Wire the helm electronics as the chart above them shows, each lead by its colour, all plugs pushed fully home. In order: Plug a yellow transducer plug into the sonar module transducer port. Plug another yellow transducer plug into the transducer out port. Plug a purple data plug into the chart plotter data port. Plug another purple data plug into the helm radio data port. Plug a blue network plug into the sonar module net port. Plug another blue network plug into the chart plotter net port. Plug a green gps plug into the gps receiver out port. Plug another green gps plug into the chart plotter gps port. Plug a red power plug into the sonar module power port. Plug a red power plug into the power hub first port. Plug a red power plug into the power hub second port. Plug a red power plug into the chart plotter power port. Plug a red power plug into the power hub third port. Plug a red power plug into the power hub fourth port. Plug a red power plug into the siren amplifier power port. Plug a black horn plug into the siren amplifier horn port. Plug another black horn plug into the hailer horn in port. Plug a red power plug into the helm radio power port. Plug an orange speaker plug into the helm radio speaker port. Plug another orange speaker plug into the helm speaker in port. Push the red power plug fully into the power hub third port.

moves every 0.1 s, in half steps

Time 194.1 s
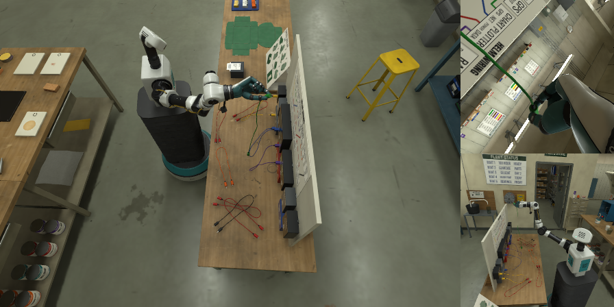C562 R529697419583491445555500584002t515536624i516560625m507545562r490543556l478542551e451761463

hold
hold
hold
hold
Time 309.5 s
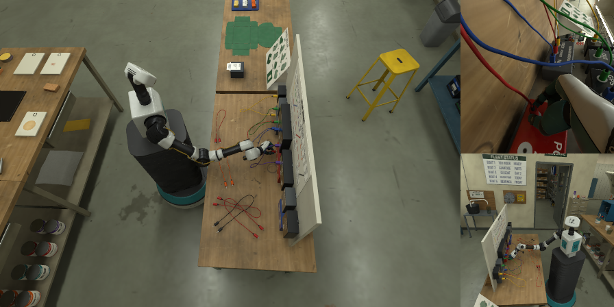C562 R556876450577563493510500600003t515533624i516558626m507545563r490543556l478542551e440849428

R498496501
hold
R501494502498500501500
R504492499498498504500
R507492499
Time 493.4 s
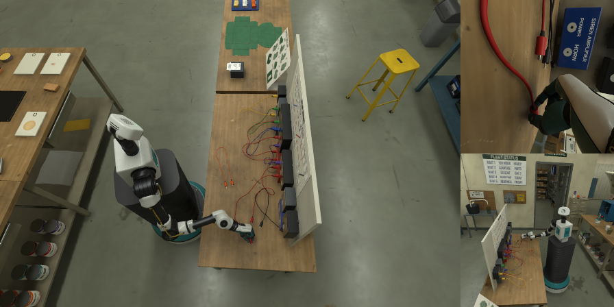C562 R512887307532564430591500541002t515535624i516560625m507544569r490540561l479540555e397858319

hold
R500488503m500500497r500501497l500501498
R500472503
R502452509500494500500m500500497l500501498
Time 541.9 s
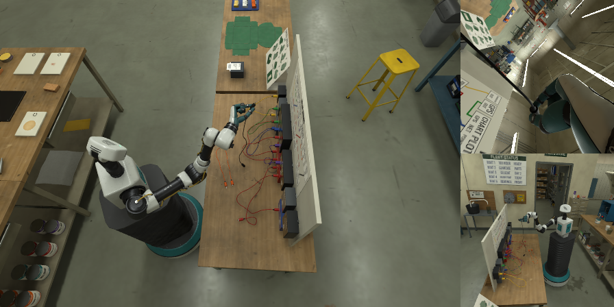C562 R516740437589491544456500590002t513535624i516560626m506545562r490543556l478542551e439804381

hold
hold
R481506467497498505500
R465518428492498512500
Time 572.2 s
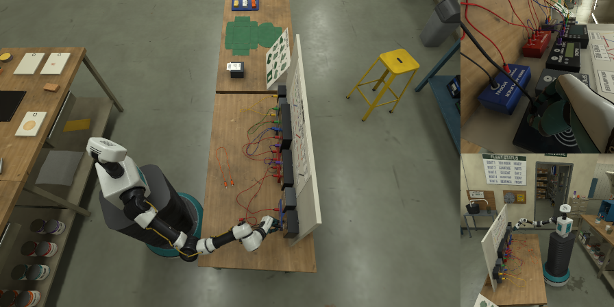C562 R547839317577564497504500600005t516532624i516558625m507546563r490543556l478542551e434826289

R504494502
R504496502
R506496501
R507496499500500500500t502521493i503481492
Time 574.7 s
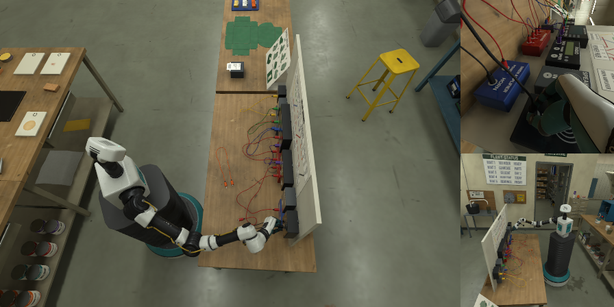C562 R551839316578563499501500600003t518534624i517558625m507545563r490543556l478542551e438825294

R521496494
R523496494
R525496493
R503502503500500500500
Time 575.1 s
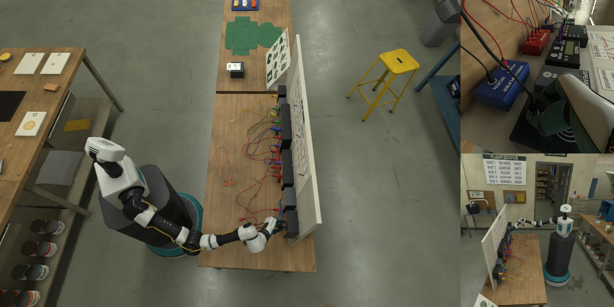C562 R551839316578563499501500600002t520534623i517559626m507545563r490543556l478542551e439824296

hold
hold
hold
hold
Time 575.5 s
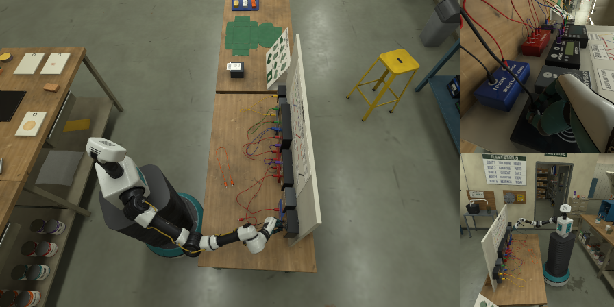C562 R551839316578563500501500600002t519534623i516559626m507545563r490543556l478542551e438825294

hold
R500498503
hold
hold
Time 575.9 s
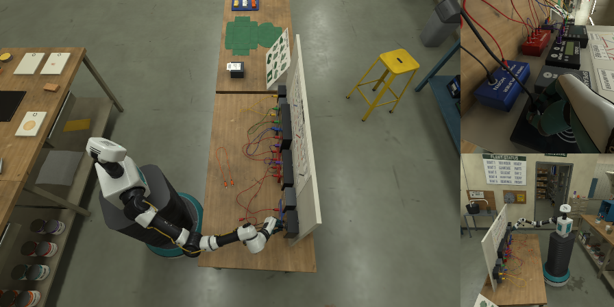C562 R551839316578563499501500600002t519534623i516559626m507545563r490543556l478542551e438825294

hold
hold
R497496503
Rt502532484
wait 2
R496496501
hold
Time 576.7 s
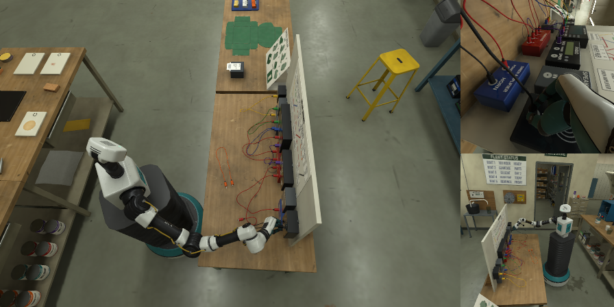C562 R551839316578563499501500600002t519534623i516559626m507545563r490543556l478542551e438825293

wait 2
R497496503t501525489i505473487
R501498502t500509497i501490497
R504500502t500499500i500501500
R504500502t500497500i500503500
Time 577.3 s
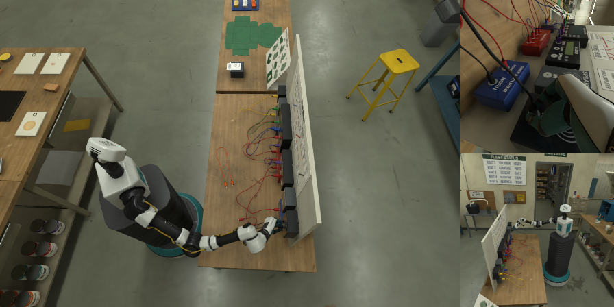C562 R551839316578563500501500600005t519532624i515560626m507545563r490543556l478542551e438825294

Rt500495500i500505500
Rt498489500i500511499m500499505r500499502l501498502
Rt496490501m500499504r500498506l501497504
Rt497495501i500506500m499499508r500499504l501498504
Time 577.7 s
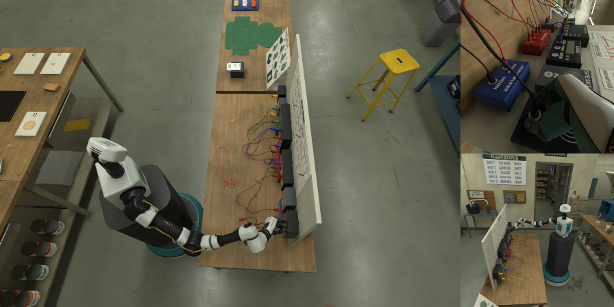C562 R552840316578563500501500600020t517522624i516571625m507544567r490541560l478540554e439825295

Rm499500506r500499503
Rt499502500i499499500m500500506r500498504l500501504
Rt499501500m500500502
Rm500500502
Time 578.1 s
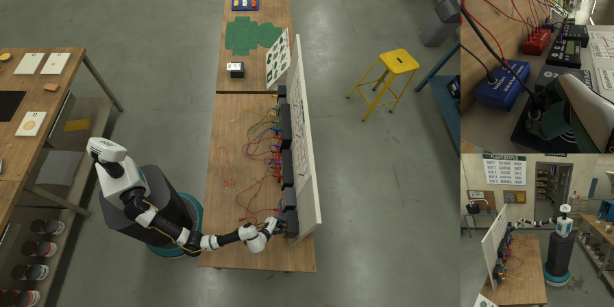C562 R552840316578563499501500600019t515523625i515571625m506543573r490539564l478540558e439825295

Rr500500502l500500501
R496494501r500501501
R496492501r500501501
R488482502r500501501l501499501
R478470502
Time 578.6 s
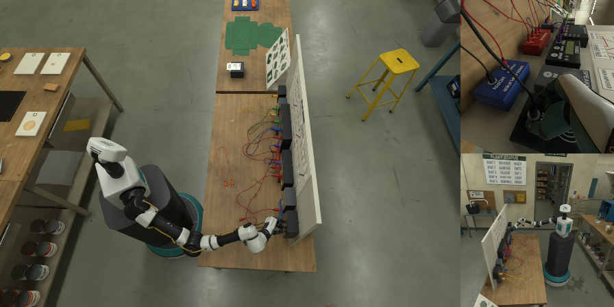C562 R551839316578563499501500600019t515523625i515571625m506543574r490540566l478540559e438825294

R464464506500498503500
R451466509498498504500
R429486521496494511500
R411508530495492517500
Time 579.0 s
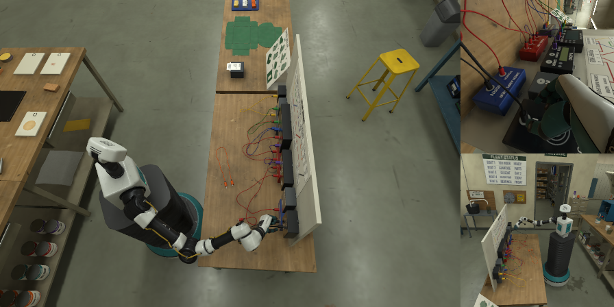C562 R542834318576565500499501600019t515523625i515571625m506543574r490540566l479539559e433824285

R399530537495490522500
R397546541496490524500
R400558542498490522500
R403566542498490522500
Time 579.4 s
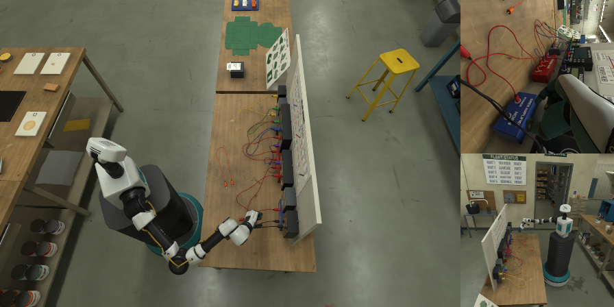C562 R525841325567575502493504600019t515523625i515571625m506543574r490540566l479539559e423821273

R406572539499492521500
R410574539501494520500
R412574534501494517500
R417570531503494516500
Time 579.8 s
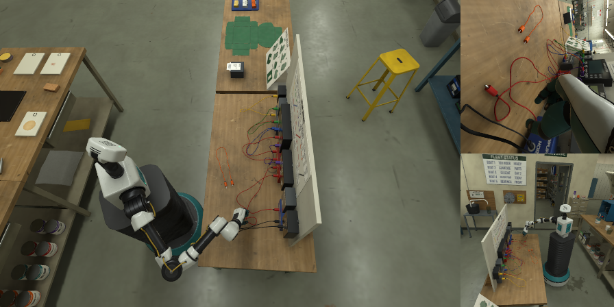C562 R506856333556583504488503599019t515523625i515571625m506543574r490540566l479539559e415818266

R432554524503494510500
R453536518503496507500
R475516510
hold
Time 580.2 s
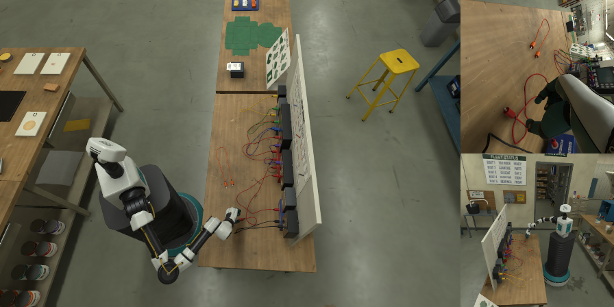C562 R493867337550586508485500599019t515523625i515571625m506543574r490540566l479539559e412816263

hold
hold
hold
R500498503
R501500504
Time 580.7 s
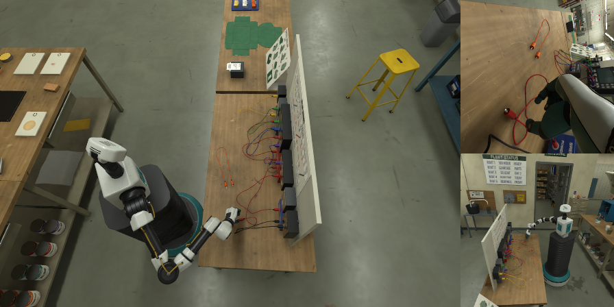C562 R493867337550587508485500599019t515523625i515571625m506543574r490540566l479539559e412817263

hold
hold
hold
R507512502502498486500
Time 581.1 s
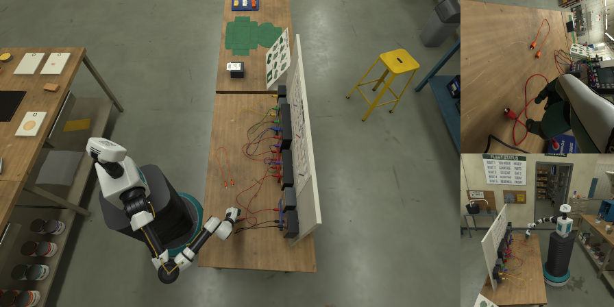C562 R494868337550586508485500599019t515523625i515571625m506543574r490540566l479539559e411818264

R514530502505494471500
R518548501507492461500
R521550501507492458500
R517548502507494467500
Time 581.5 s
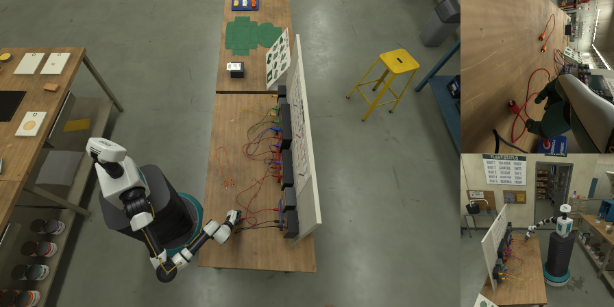C562 R499877338570570514480500598019t515523625i515571625m506543574r490540566l479539559e406827266

R510538502504496476500
R504532502
R500528503
R500524503
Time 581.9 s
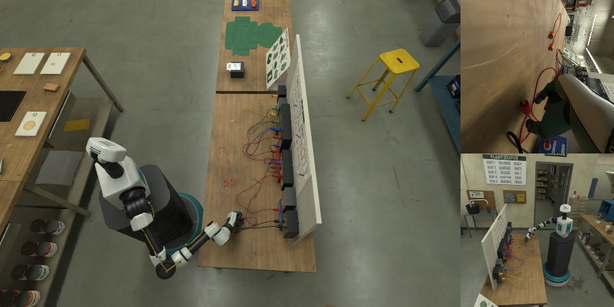C562 R500883338574565516478500598019t515523625i515571625m506543574r490540566l479539559e402835270

R498522501
R498516501
R498510501
R498504501
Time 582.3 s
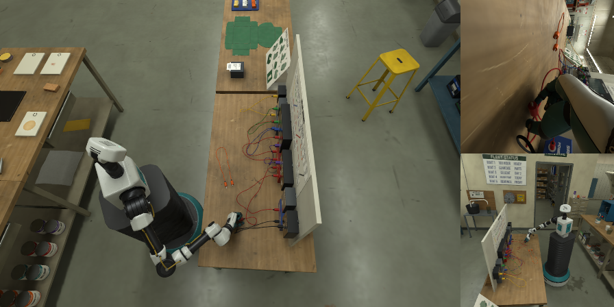C562 R500887338574565516478500598019t515523625i515571625m506543574r490540566l479539559e401839272

hold
hold
Rt500505500i500496500
hold
Rt500505500i500496500
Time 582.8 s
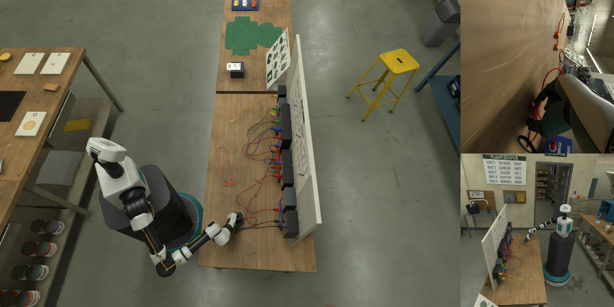C562 R500887337574565516478500598013t514527625i515568625m506543574r490540566l479539559e401839272

Rt500505500i500495500
Rt500505500
Ri500495500
Rt501505500i501495500
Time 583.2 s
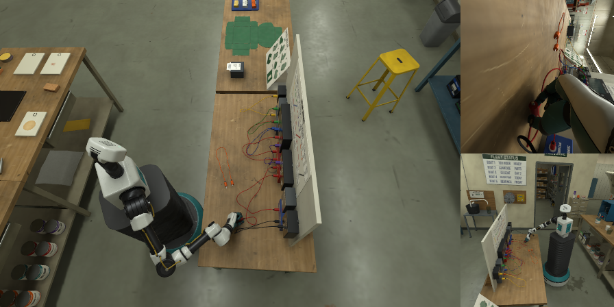C562 R500887338574565516478500598007t514532625i515564625m506543574r490540566l479539559e401839272

Rt501505500i501495500
Rt501503500i501494500
Rt501512496i502487496m500500499r500500499l500500499
Rt503525489i505475488m500500497r500500497l500500497
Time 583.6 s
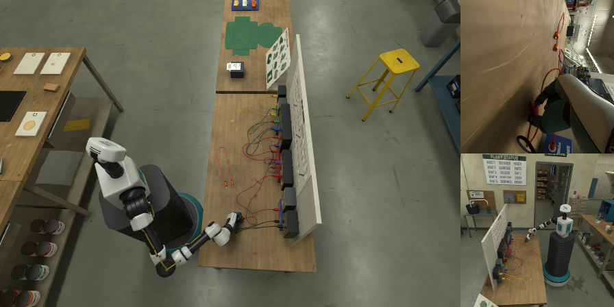C562 R500887338574565516478500598003t515534625i516561626m506543574r490540566l479539559e401839272

Rt504531486i506470485
Rt502523491i504478491m500500497r500500497
Rt502516495i503486495m500500497r500500497l501501498
Rt502516494m500500497l501501498
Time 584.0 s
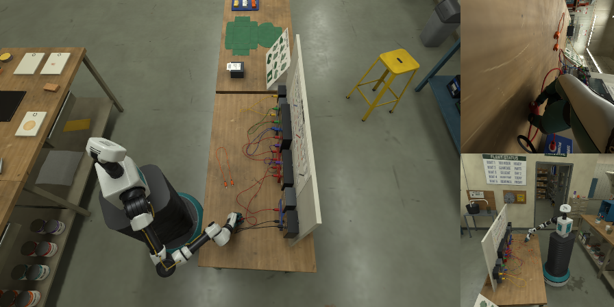C562 R500887337574565516478500598002t515534624i516560625m506544569r490540562l479540556e401839272

Rm500500497r500500497l501501498
Rt502518493i503483493m500500497r500500497l500500498
Rt502521492i503480492m500500497l500500498
Rt503525490i504476490m500500497r500501497l500500498
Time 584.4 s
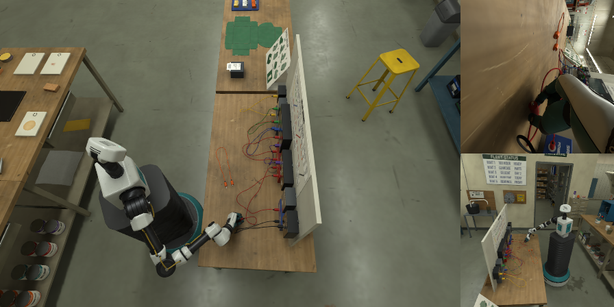C562 R500887338575565516479500598002t515534624i517560625m506544566r490540559l479540553e401839272

R497498503t504528488i504473488m500500497l500501498
Rt504526489i505475489m500501498
Rt502518493i503483493m500501498r499501498l500501499
Rt502516495i502485495l500501499
Rr500501499
Rr500502500
hold
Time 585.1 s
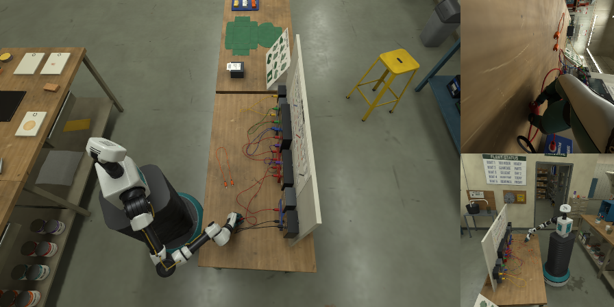C562 R500887338574565516478500598003t515535624i515561625m507545563r490543556l478542551e401839272

hold
R500482503
R500466503
R504450502
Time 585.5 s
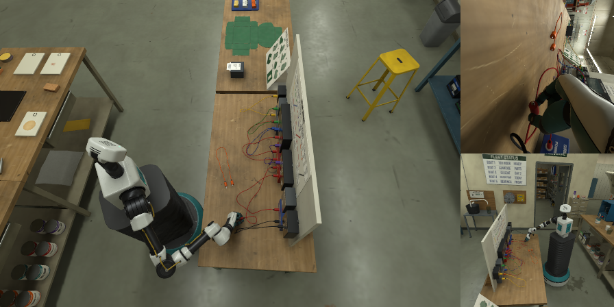C562 R500884338574565516478500598003t515535624i515561625m507545563r490543556l478542551e401837271

R511442501
R531426501
R550412501
R563402498
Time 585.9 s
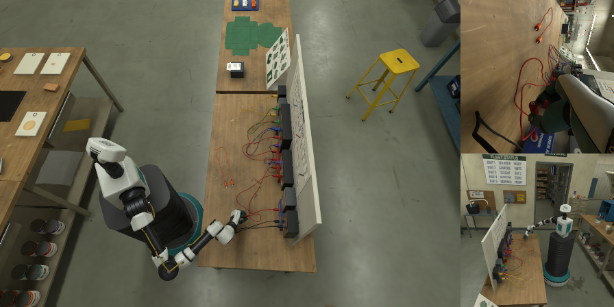C562 R506871337574565516478500598003t515535624i515561625m507545563r490543556l478542551e408828268

R563404498
R552420497
R533444499
R516470500
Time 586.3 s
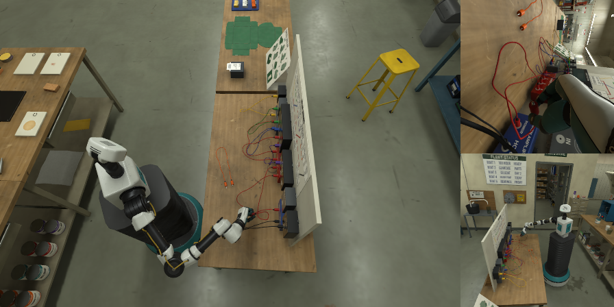C562 R517855337574565516478500598003t515535624i515561625m507545563r490543556l478542551e416826271

hold
hold
R498496501500500497500
hold
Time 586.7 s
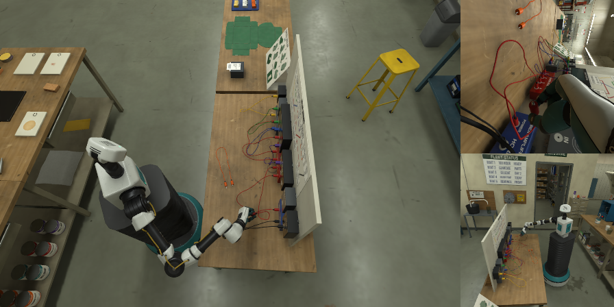C562 R517854337575564516478500598003t515535624i515561625m507545563r490543556l478542551e417826272

hold
hold
B496502500
B487508499
R493496501500500500500 B476515498
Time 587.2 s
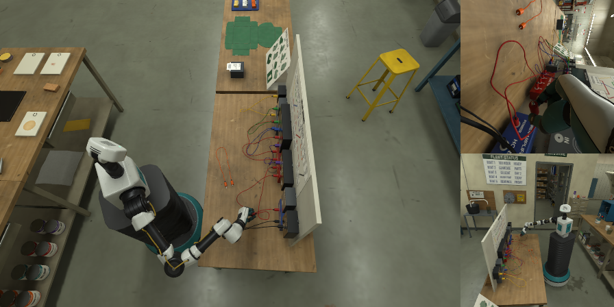C562 R517855337575565516478500598003t515535624i515561625m507545563r490543556l478542551e414826272

B471518497
B476515497
hold
hold
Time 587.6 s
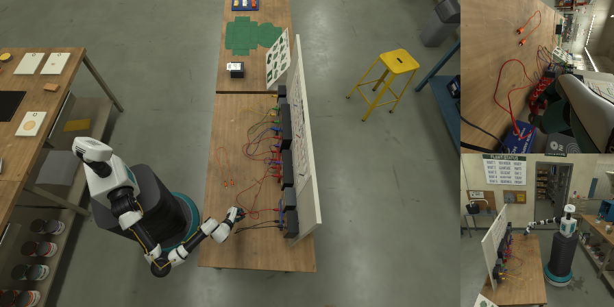C562 R501852336576564516479501598003t515535624i515561625m507545563r490543556l478542551e403826272

hold
hold
hold
R488488504
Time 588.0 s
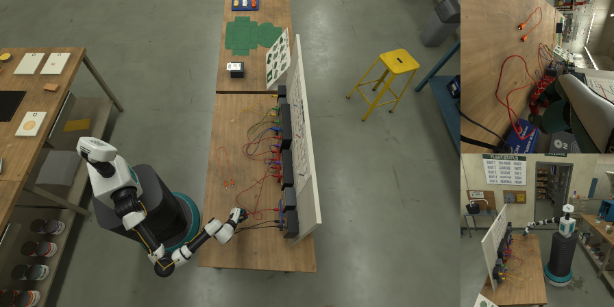C562 R505855336575565516479500598003t515535624i515561625m507545563r490543556l478542551e403826272

hold
hold
hold
hold
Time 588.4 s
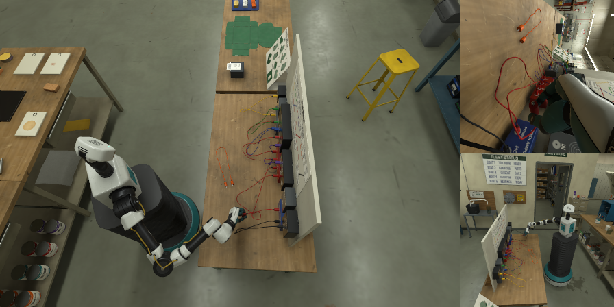C562 R504854336575564516479500598003t515535624i515561625m507545563r490543556l478542551e403826272

hold
hold
R480514488495480504500
R462534474491460508500
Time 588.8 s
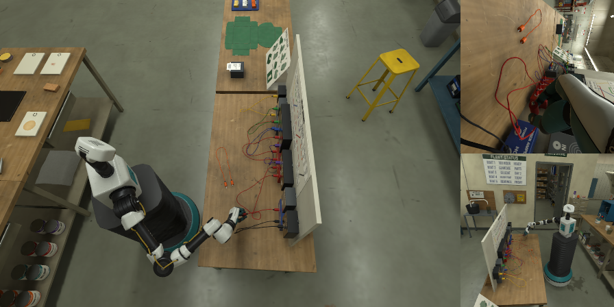C562 R504854336575565516478500598003t515535624i515561625m507545563r490543556l478542551e403825272

R445548457489444509500t503517494i503482493
R434552450493436508500t504521492i504479491
R427554444499430506500t504524490i505476489
R422552442507430502500t504528487i505473487
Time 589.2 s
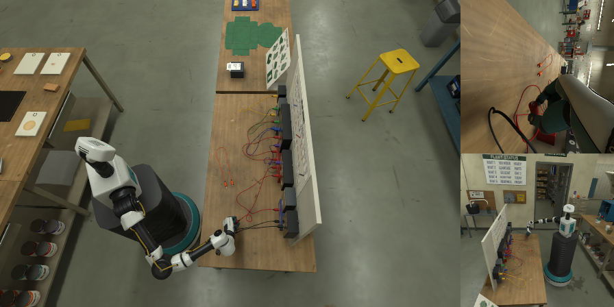C562 R493865329561570539443504582003t515534624i516560625m507545562r490543556l478542551e404820269

R424552443510436500500t504531485i506471485
R430552448513444497500t505534483i507468483
R448550464509462498500
R469546481504478499500
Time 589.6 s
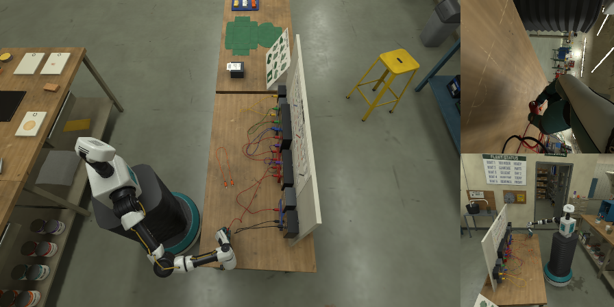C562 R478877318539565566414500551002t515535624i516560625m507545562r490543556l478542551e405824272

R486542496
R493538501500496500500t503526489i505474488r500500499
R496530501t502519493i503481492m500501499
R497520500t502515495i503485495
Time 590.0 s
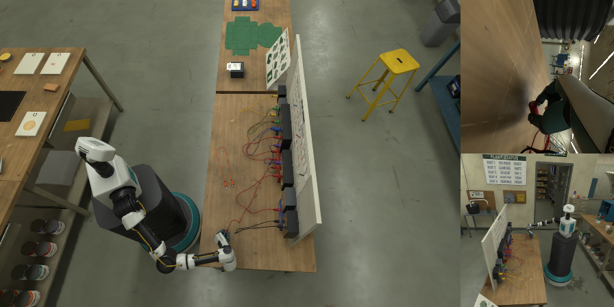C562 R476885317536564568412500547002t515535624i516560625m507545562r490543556l478542551e405830277

R498508501
Rm500500501
hold
hold
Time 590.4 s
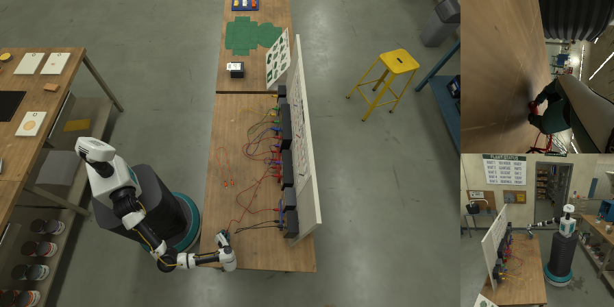C562 R476887317536564568412500547003t515535624i517561625m507546562r490543555l478542550e406831278

hold
hold
R496496501
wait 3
Rt501508498i501492498
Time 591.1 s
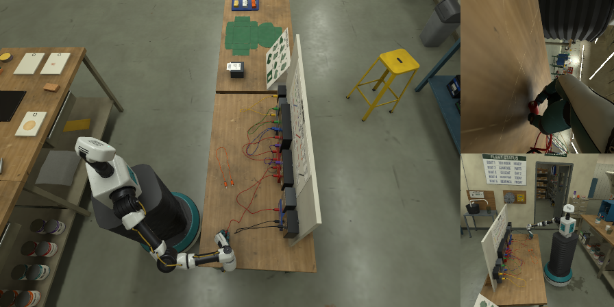C562 R476887317536564567412500547003t515535624i517561625m507546563r490543555l478542550e405831277

Rt501500500i500499500
Rt500498500i500502500
Rt500496500i500504500
Rt500490500i500509500m500499503r500499502l500499501
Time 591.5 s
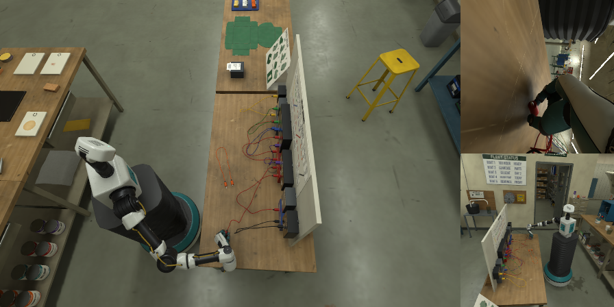C562 R476887317536564567412500547007t515532624i517563626m507546563r490543555l478542550e405831277

Ri499509500m500499506r500498506l501497503
Ri499505500r500499504l500498504
Rm500500506r500497504l501498506
Ri499499500m500499505r500499505
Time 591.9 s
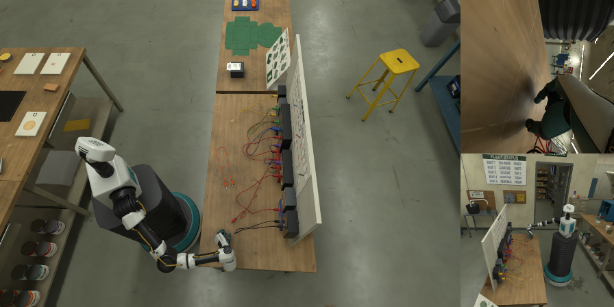C562 R476887317536564567412500547019t515523624i516571626m507544569r490541560l478540555e406831277

Rm500499505l501500504
Rm500500502l500500502
Rm500500502r500500502l500500502
hold
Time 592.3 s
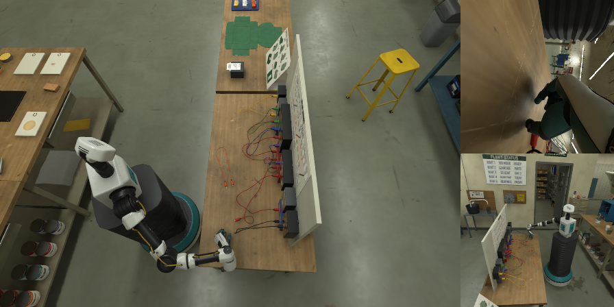C562 R476887317536564567412500547019t515523624i515570626m507544573r490540565l479539559e406831277

hold
hold
R497494500
R497488500
R498478501
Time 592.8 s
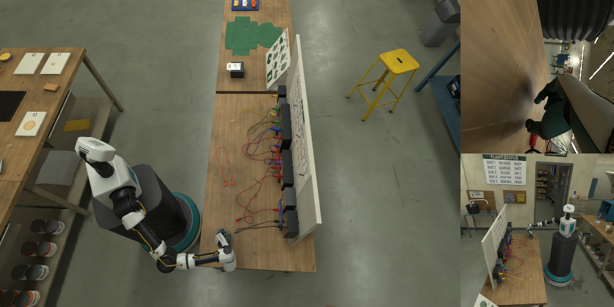C562 R476886317536564567412500547019t515523624i515570626m507543574r490540566l479539560e405830277

R498468501
R498460501
R497462503
R497470503
